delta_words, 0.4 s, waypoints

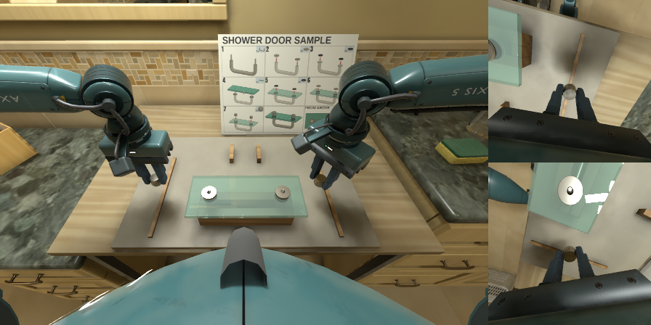R 170 350 268, 0 100 0, -57 0 82, 25. L -201 358 276, 0 100 0, -100 0 0, 25. Base. Head 0 48. Camera 450, 0 74 67, 100 0 0

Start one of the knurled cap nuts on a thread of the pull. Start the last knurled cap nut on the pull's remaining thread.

R left 57 up 49 near 14 ccw 17 close 8 L right 85 up 50 near 17 tipaway 0 close 9 B500500500
